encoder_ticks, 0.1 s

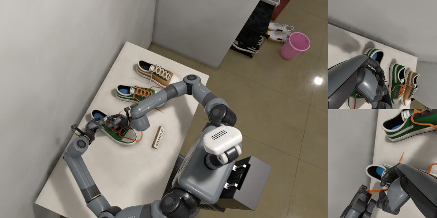R joints 43 41 -50 113 -156 71 1, 567 25 145, 67 70 -27, 28 -57 -78, 3, tips 17 32 108, 25 61 109, 6 44 75, -13 40 66. L joints 42 45 -41 76 -73 63 -109, 586 21 186, -29 -95 -13, -53 4 85, 0, tips 17 -40 107, 24 -51 109, 6 -45 63, -14 -43 56. Torso joints 658. Base. Camera 238 274 1452, 8 -35 -93, -86 -50 11
2533,2515,1477,3332,273,2851,2061,3,17,32,108,25,61,109,6,44,75,-13,40,66,2529,2559,1586,2917,1215,2767,813,0,17,-40,107,24,-51,109,6,-45,63,-14,-43,56,658,0,0,2048

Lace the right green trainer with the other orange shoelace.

2540,2502,1474,3315,271,2848,2059,3,17,32,108,25,61,109,6,44,75,-13,40,67,2529,2559,1586,2918,1215,2767,813,0,18,-45,105,24,-47,107,6,-45,64,-13,-43,56,658,0,0,2048
